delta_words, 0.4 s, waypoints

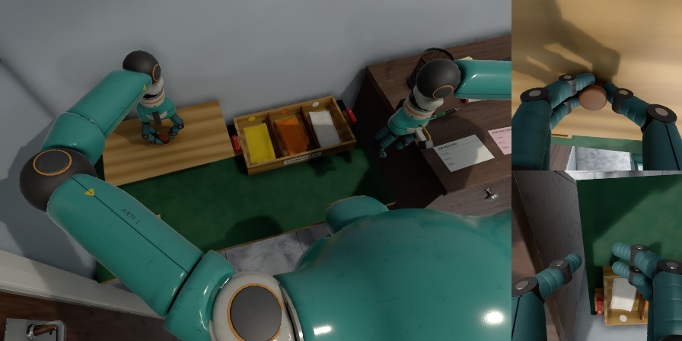R 329 654 424, -1 100 0, -96 -1 -26, 33, tips 0 -26 146, 12 25 147, -12 25 146. L -266 668 483, -8 100 -1, 96 8 27, 10, tips 0 14 144, 12 -10 145, -12 -17 146. Base. Camera 814, -2 87 48, 100 3 0

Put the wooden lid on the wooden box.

R right 0 open 1t500500500i500500500m500500500 L right 95 up 1 away 23 tipaway 1 cw 1 tipright 4 close 10t500489495i500504498m500516494 B500500500
